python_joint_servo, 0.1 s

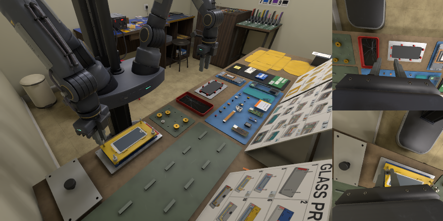R joints 14 20 -1 127 -37 33 -9, 337 -288 84, 0 0 -100, -44 90 0, 14. L joints 1 8 -10 120 -24 50 3, 349 301 172, 0 0 -100, 1 100 0, 35. Torso joints 511. Base. Camera 755 -377 533, -54 54 -65, 70 72 1
right.servo_j([0.247, 0.355, -0.012, 2.222, -0.652, 0.569, -0.161])
right.gripper.move(0.014)
left.servo_j([0.025, 0.146, -0.177, 2.096, -0.416, 0.876, 0.056])
left.gripper.move(0.035)
torso.move(0.511)
base.move(0.000, 0.000, 0.000)

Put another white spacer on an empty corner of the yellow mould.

right.servo_j([0.247, 0.386, -0.028, 2.222, -0.675, 0.538, -0.144])
right.gripper.move(0.009)
left.servo_j([0.024, 0.147, -0.177, 2.095, -0.416, 0.877, 0.056])
